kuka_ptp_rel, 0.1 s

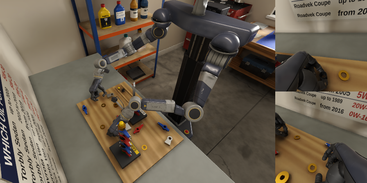R joints 55 50 -72 74 73 -54 2, 579 -205 55, -8 46 -88, 98 18 0, 22, tips 16 21 107, 17 73 108, 6 43 74, -10 40 66, -22 39 59. L joints 13 45 -62 67 6 -58 90, 647 27 31, 23 -40 -88, -86 -50 0, 7, tips 15 -31 124, 16 -62 125, 6 -44 71, -10 -40 63, -21 -39 57. Torso joints 585. Base. Camera 792 462 808, -43 -55 -72, -79 61 1

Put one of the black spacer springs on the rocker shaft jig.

R: GRIP(21.8)
L: PTP_REL {A1 0.04, A2 0.29, A3 0.26, A4 0.68, A5 0.31, A6 -0.83, A7 -0.32}
L: GRIP(0.0)
